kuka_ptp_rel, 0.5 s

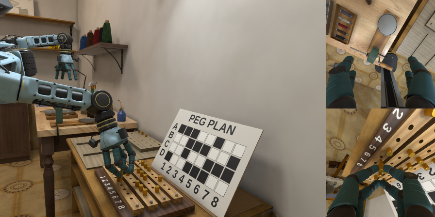R joints 99 142 -112 116 -127 64 153, 152 -664 90, 8 -43 -90, 98 19 0, 7, tips 18 -11 130, 19 13 130, -19 4 128, -19 -7 129. L joints 117 30 -97 88 -67 97 -33, 479 111 340, 0 0 -100, 0 -100 0, 112, tips 19 66 131, 19 -66 131, -19 -66 131, -19 66 131. Torso joints 663. Base. Camera -326 -1101 383, 83 54 -15, 55 -84 4

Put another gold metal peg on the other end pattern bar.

R: PTP_REL {A1 0.55, A2 -0.65, A3 -2.23, A4 -1.10, A5 -1.31, A6 -1.51, A7 0.85}
R: GRIP(0.0)
